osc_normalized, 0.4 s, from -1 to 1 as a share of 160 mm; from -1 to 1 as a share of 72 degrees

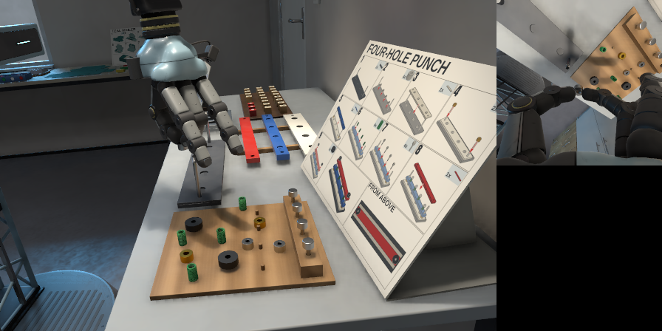R 615 -191 142, 4 -5 -100, 68 -73 6, 10, tips 0 -19 158, 30 111 168, 0 15 160, -30 111 168. Base. Camera 768 -801 360, -7 91 -40, 100 4 -8

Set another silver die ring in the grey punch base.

[-0.004, 0.531, -0.178, 0.006, 0.002, 0.014, 1.00, 0.000, 0.000, 0.000, 0.000, 0.000, 0.000, 0.000, 0.000, 0.000, 0.000, 0.000, 0.000, 0.000, 0.000, 0.000]
